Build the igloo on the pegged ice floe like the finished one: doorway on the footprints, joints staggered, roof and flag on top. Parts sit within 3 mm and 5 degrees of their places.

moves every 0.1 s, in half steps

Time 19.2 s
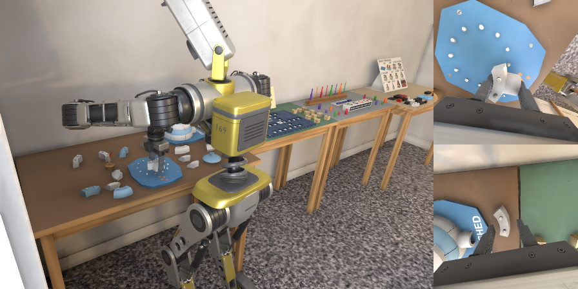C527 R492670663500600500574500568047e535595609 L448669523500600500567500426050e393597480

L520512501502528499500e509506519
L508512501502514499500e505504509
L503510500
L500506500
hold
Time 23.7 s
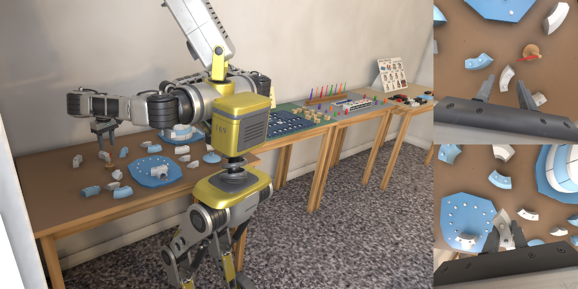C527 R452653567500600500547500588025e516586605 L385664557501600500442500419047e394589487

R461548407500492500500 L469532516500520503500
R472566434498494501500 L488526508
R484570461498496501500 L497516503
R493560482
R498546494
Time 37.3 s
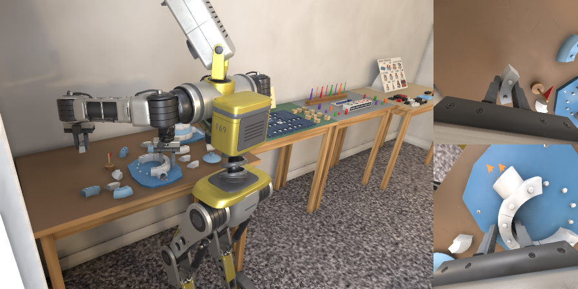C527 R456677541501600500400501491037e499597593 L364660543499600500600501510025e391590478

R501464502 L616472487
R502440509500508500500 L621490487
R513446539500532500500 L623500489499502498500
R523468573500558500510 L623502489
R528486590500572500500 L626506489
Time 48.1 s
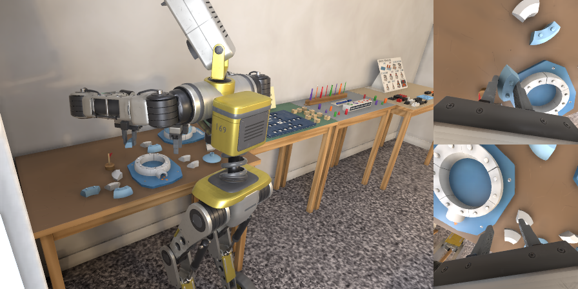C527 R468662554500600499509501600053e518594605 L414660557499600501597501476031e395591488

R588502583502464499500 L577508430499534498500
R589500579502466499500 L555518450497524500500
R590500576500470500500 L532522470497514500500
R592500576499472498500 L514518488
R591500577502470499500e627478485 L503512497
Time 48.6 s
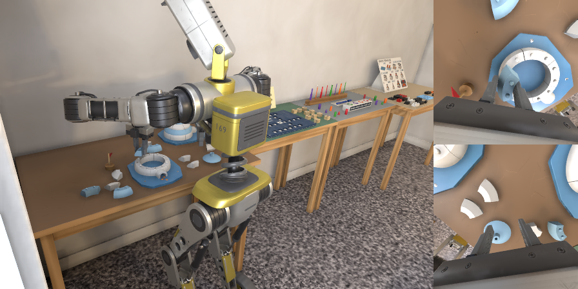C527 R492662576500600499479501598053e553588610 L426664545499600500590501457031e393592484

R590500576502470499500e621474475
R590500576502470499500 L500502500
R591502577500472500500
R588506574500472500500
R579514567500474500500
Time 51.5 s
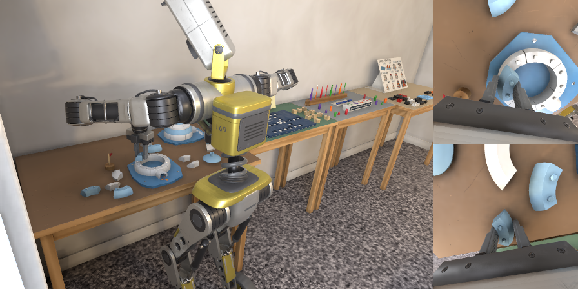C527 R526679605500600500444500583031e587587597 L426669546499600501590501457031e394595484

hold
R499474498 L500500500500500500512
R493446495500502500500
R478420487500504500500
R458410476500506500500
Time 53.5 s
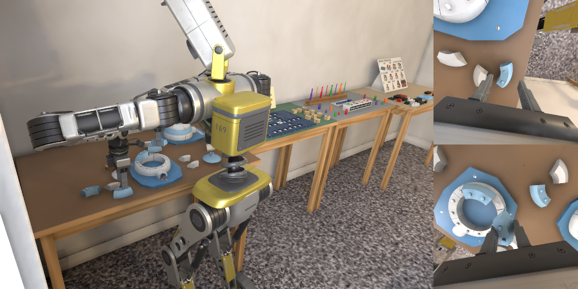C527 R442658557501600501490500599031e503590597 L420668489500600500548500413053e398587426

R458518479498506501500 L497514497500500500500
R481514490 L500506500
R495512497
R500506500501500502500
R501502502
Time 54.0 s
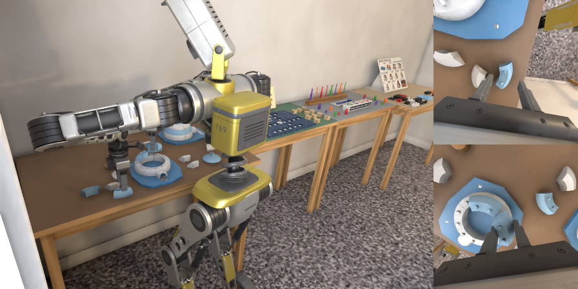C527 R438661554500600500492500600031e498593593 L420669489500600500548500413053e398588426

hold
hold
hold
R498508501 L498516501500502500500
R497514500500498500500 L498530501
R500520497 L500536500
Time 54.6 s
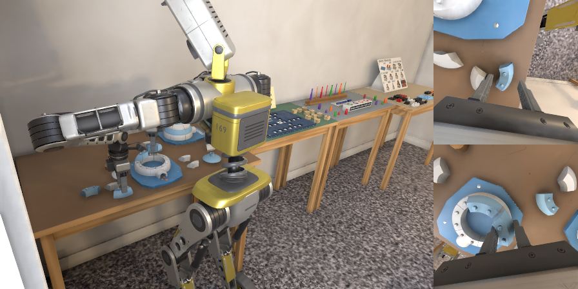C527 R438663555500600500491500600031e498594593 L420673489500600500548500412053e397589427

R502522496 L500536500
R502522496 L500528500
R500516497 L500520500
R499512498 L500512500e495498510
R499510498 L500506500500500500473
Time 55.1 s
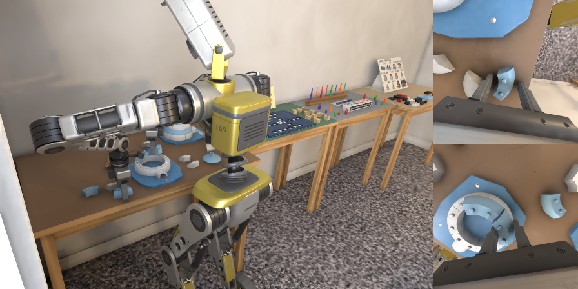C527 R438667554500600500491500600031e498596592 L420679489500600500548500412053e396591430

R500508500
R500508500
R500508500
R502508499
hold
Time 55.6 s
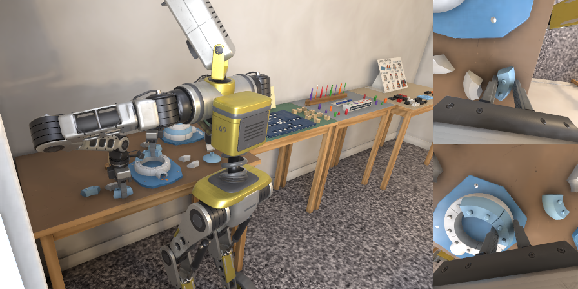C527 R438669554500600501491499600031e497597591 L420679489500600500548500412031e396591430

hold
R500500500
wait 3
R500500500500500500512
R500502500
hold
R502502499
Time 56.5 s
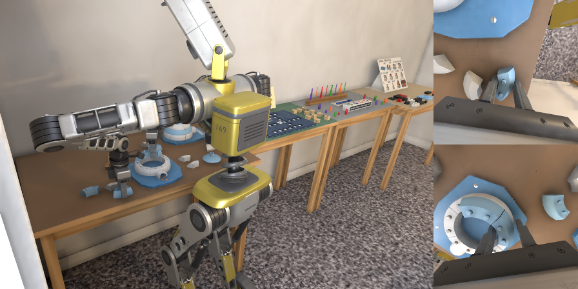C527 R438670554500600501491499600043e497598591 L420679489500600500548500412031e396591430

L500498500
R500500500 L501482502
L503460503500502500500
R500496500 L510438515500506500500
R500492500 L520424533500510500500
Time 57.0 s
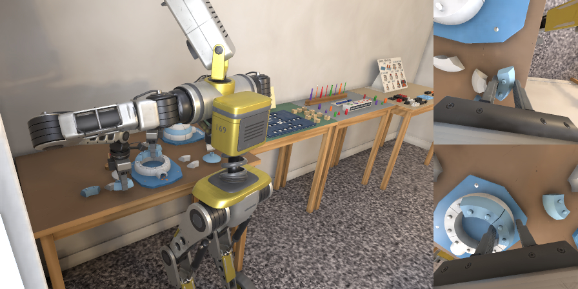C527 R438669554500600501491499600043e497597591 L422669492500600500545500411031e397588429

R500472500 L534432558500518500500
R500446503499500498500 L546452577500526500500
R495438531499490498500 L552474587500530500500e469500633
R491446566500476500510 L554490593500532500500e479502640
R488470596500464500500 L552502587500530500500e494508630
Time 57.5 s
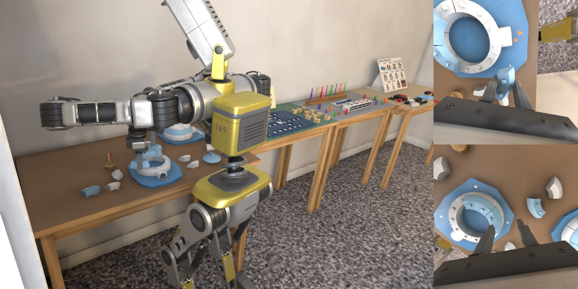C527 R437657563500600500479500598053e500591595 L434660513500600500521500402031e389588456

R485498611500458500500 L547508578502526499500e506510611
R486528597500464500500 L535514559502520499500e510514579
R491552569500472500500 L523518538502514499500e511516549
R496556538500484500500 L510516518e507510523
R497546515 L502512506500502500500
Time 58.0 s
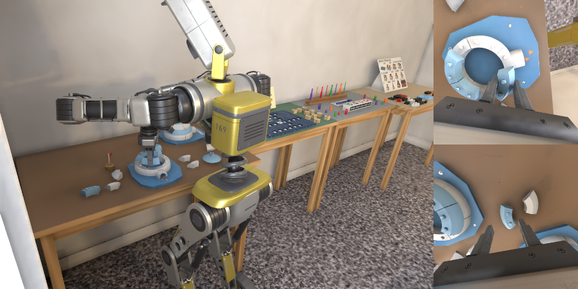C527 R434666582501600500456501590053e503594596 L441664525500600500508500400031e391591475

R498530504501498502500
R500518500 L499502498
R500508500
hold
hold
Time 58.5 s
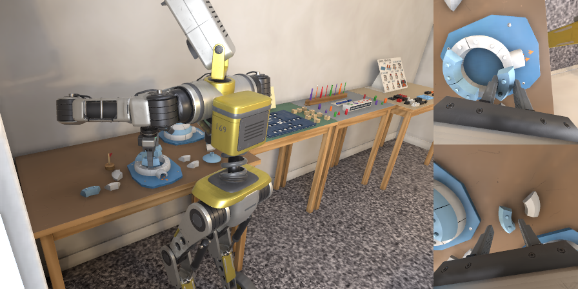C527 R434669583500600500455500589053e503596596 L441665525500600500507500400031e391591476

R502516499 L500506500
R502530499 L500512500
R502538499 L500514500
R499536498 L500512500
R500530500 L500510500
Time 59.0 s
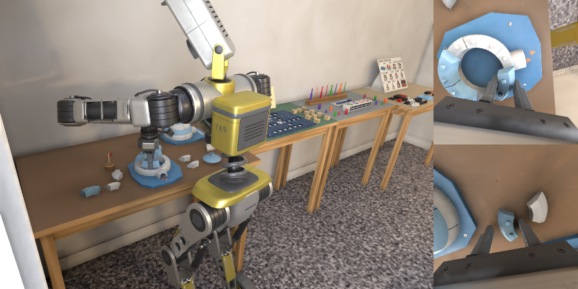C527 R434677582500600500455500589053e502600594 L441668525500600500508500400031e391593476

R500520500 L500508500
R500512500 L500506500
R500506500500500500473 L500508500
L500508500
L500506500
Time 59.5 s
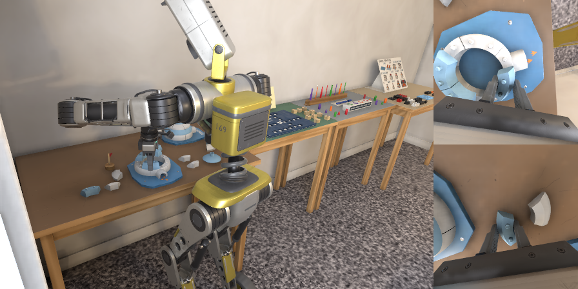C527 R434680582500600500455500589031e502602593 L441669525500600500507500400031e392594476

L500504500
hold
hold
L500500500
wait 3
L500500500500500500512
L500502500
hold
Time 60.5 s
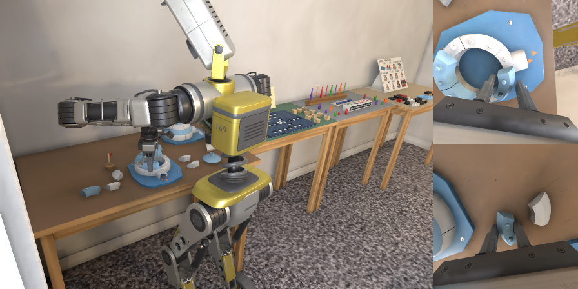C527 R434680582500600500455500589031e502602593 L441670525500600500507500400043e392594476

hold
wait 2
R500492500 L500498500
R500470497500498500500 L500496500
R503444492500496500500 L500484500
R509422479500492500500 L500458500
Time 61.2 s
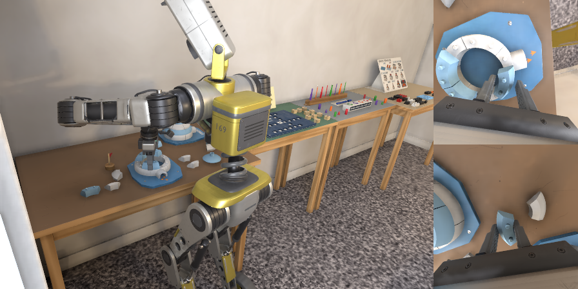C527 R435671581500600500453500588031e502598595 L441667525500600500507500400043e391593476

R517416459500484500500 L485442489500494500500
R525426431499474498500 L449452465500484500500
R532448412499468498500 L415470444500478500510
R535470400499464498500 L401486435500474500500
R540488397500460500500 L400496433500474500500
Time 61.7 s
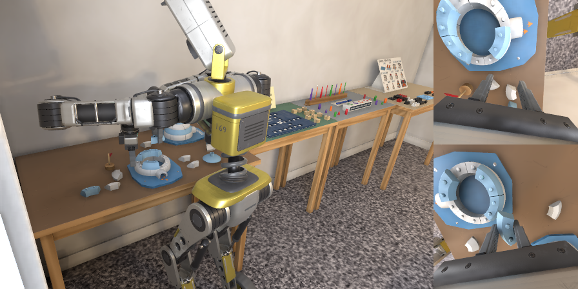C527 R443657560500600500431500572031e504590598 L423658513500600500525500403053e389586454

R540500394500458500500 L397500433500474500500
R540504397499460498500 L396502432500472500500
R538508403499464498500 L396506432498472501500
R530510421500470500500 L404516438498474501500
R521514445500480500500 L420532448498478501500
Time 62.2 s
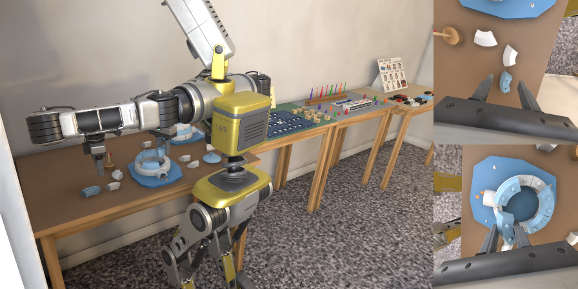C527 R452658535500600501411500546031e497591592 L396660495500600500548500412053e397585427

R512518468499488498500 L439542460498484501500
R504516486 L465542478
R500510497 L486536491500496500500
L499522498
L500512500
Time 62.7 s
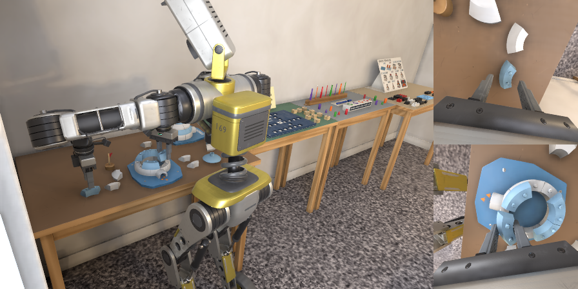C527 R453661533501600500410500543031e495593590 L390669490500600500553500415053e399586424

hold
hold
hold
R498506501 L500514500e495496507
R498514501500498500500 L500530500
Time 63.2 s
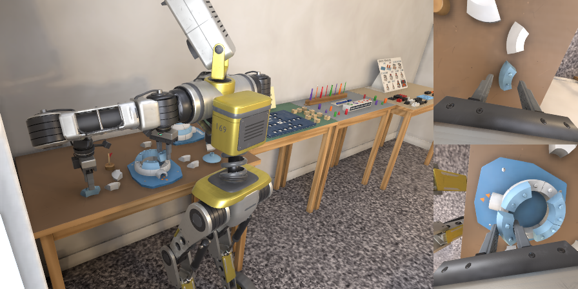C527 R453662533501600500410500543031e495593590 L390672490500600500553500415053e398586425

R498522501 L498538501
R496526501 L500538500
R496522501 L500528500
R497516503 L500520500
R498512501 L500512500
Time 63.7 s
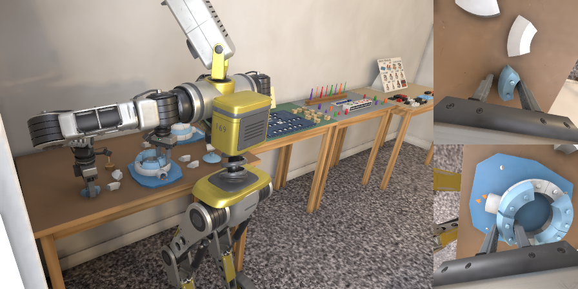C527 R453667533501600500409501542031e495596589 L390679491500600500553500415053e397588429

R500510500 L500506500501498502473
R500508500
R500508500 L500500500500500500500
R500508500
R500508500
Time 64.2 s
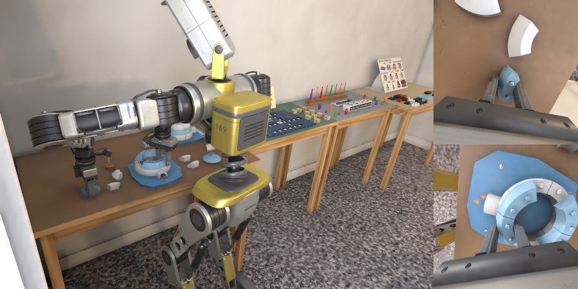C527 R453670533501600500409501542031e495597589 L389680491500600500553500415031e397588429

hold
hold
R500500500
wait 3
R500502500500500500512 L501474502500498500500
L507444505500494500500
L519418518500478500500
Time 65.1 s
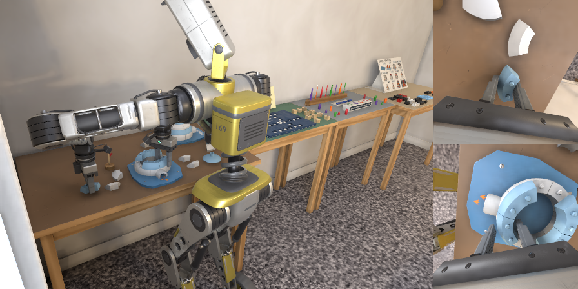C527 R453670533501600500409501542043e495598589 L390674491500600501555501417031e397587427

R500498500 L532408533500460500500
R500496500 L545422549500444500500
R500490500 L555450558499432498500
R500470500 L559474562499428498500
R504448507500502500500 L561488564500428500500e474498573
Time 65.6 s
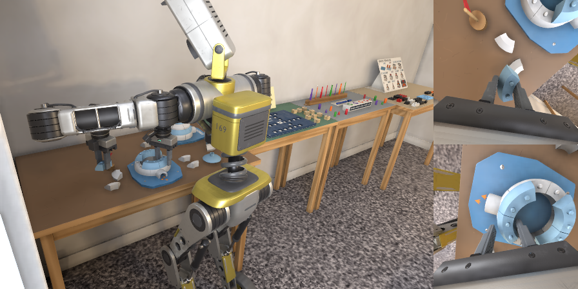C527 R453667533500600500409500542043e495596589 L402657504499600500589500455031e394585435

R523448536500508500500 L559498562502426499500
R545462567500516500510 L559500562502426499500
R559480589500522500500 L559502562500426500500
R564490595500524500500 L559502562500426500500
R565498597500524500500 L555506558502430499500
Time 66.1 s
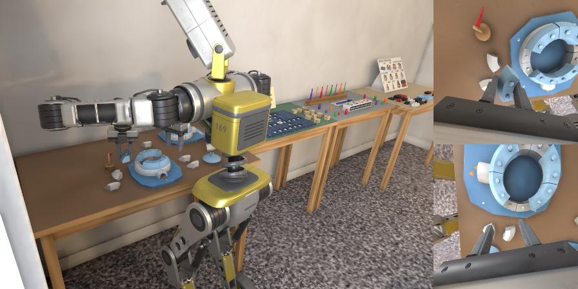C527 R464658551500600500417500555053e513590603 L418657521499600500598501521031e389588457

R564500595500522500500 L549508553502438499500e502512572
R564500595502522499500 L537514539500452500500e503510556
R565500597502524499500 L525516526500468500500e506512540
R565502597502524499500 L512514511500484500500
R565500597500522500500 L503510503
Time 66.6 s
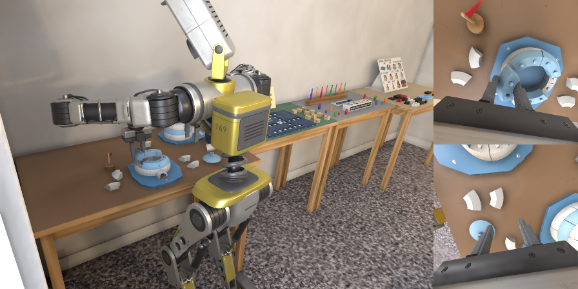C527 R481658577500600500431500572053e544587611 L427660530500600499583501556031e390591470

R565500597500522500500 L500506500
R563500597500524500500
R563506597502524499500e581490483
R561514592502522499500e566490482
R553528579500518500500
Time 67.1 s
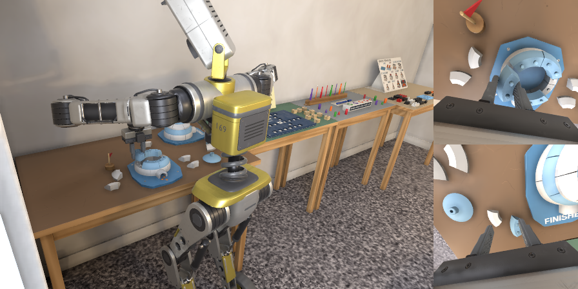C527 R498659603500600500448500585053e568584607 L427661530500600500583501556031e390591470

R542540561500516500500
R526542536
R512536516502504499500
R502524506
R500514500
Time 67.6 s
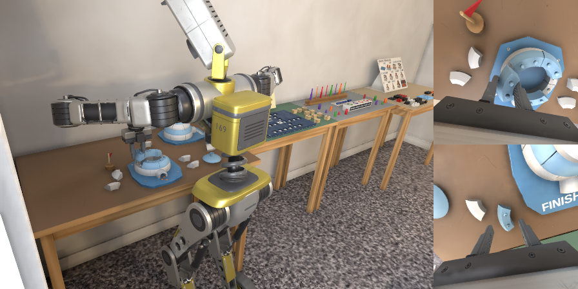C527 R505668613500600500454500589053e571587606 L427661530500600500583501556031e390591470

R499506498
hold
hold
R499514496 L501508502501498502500
R496530493 L503514503
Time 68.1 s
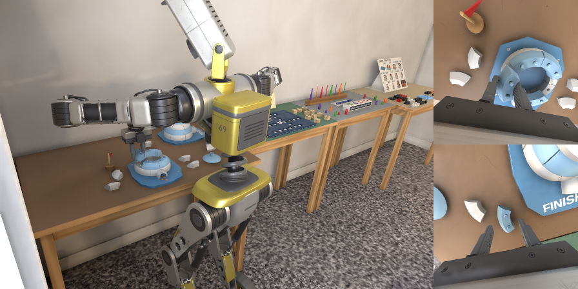C527 R504670612500600500454500589053e571588606 L427662530499600500582501557031e390591470

R498538494 L504522502
R500536497 L503524503
R502530499 L503522500
R500522500 L501516502
R500512500 L501512502
